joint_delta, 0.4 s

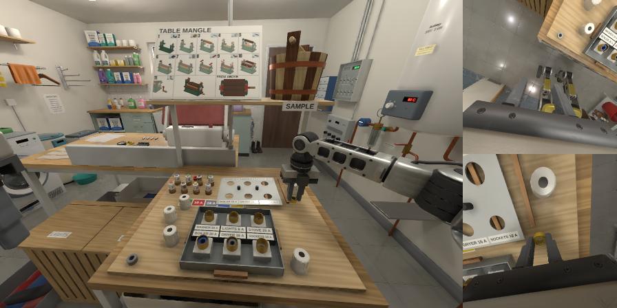R joints 86 48 -83 74 86 -92 40, 532 -325 61, 1 0 -100, -24 -97 0, 23. L joints 152 59 -117 120 -51 100 -123, 305 242 266, 0 1 -100, 0 -100 -1, 50. Torso joints 407. Base. Head -11 23. Camera 131 -17 426, 90 -17 -40, -19 -98 0

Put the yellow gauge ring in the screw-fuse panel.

R511463518641516460678477 L499501499503498498501500 T502
